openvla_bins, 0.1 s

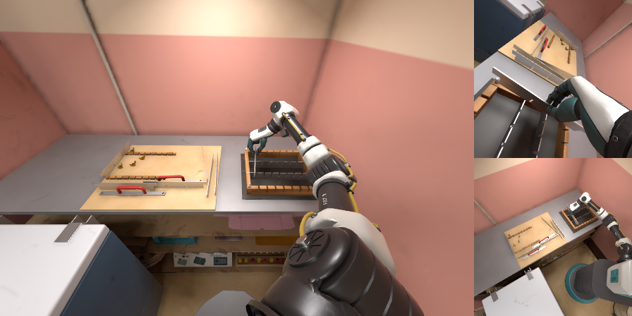R 88 -26 801, -7 77 64, -99 -11 3, 0, tips 15 39 125, 24 54 125, 6 53 126, -10 42 58, -22 41 52. Base. Head -45 38. Camera 630, 2 -77 -64

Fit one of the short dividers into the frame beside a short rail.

129 135 133 128 126 127 0 128 128 128 128 128 128 128 128 128 128 128 128 128 128 128 128 128 128 128 128
